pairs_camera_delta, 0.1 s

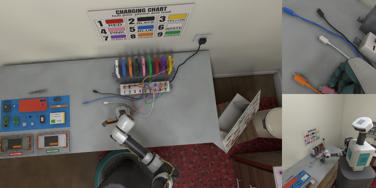R -129 144 1264, -12 47 87, -17 -88 45, 6, tips 18 32 106, 18 62 107, 6 44 65, -10 42 58, -22 41 53. Base. Camera 2091, -1 -17 -99

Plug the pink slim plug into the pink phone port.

position x=-2 y=-1 z=+2 rotation rx=+8.0 ry=-12.0 rz=-0.4 grip=+1 thumb thumb_x=+0 thumb_y=+0 thumb_z=+0 index index_x=+0 index_y=+1 index_z=+0 middle middle_x=+0 middle_y=+0 middle_z=+0 ring ring_x=+0 ring_y=+0 ring_z=-1 little little_x=+0 little_y=+0 little_z=-1 | base forward=+0 left=+0 turn_left=+0.0
